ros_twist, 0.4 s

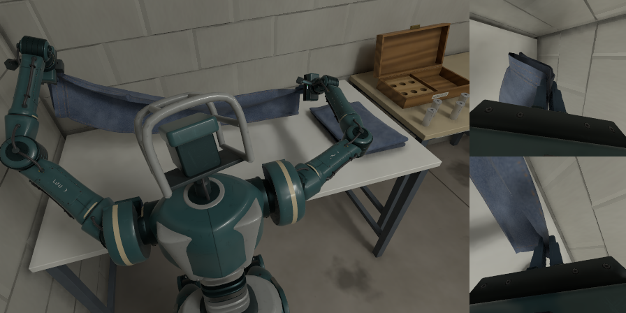R 640 -517 990, 82 21 -53, 56 -21 80, 8. L 603 414 1251, 70 23 -68, 72 -16 68, 7. Base. Camera -443 0 1673, 73 -13 -67, -24 -97 -7

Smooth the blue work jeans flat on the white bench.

right_twist: {linear: {x: 0.108, y: -0.001, z: 0.001}, angular: {x: -0.01, y: -0.06, z: 0.06}}
right_gripper: {position: 0.006}
left_twist: {linear: {x: 0.021, y: -0.003, z: 0.002}, angular: {x: 0.01, y: -0.02, z: 0.05}}
left_gripper: {position: 0.006}
cmd_vel: {linear: {x: 0.000, y: 0.000}, angular: {z: 0.000}}
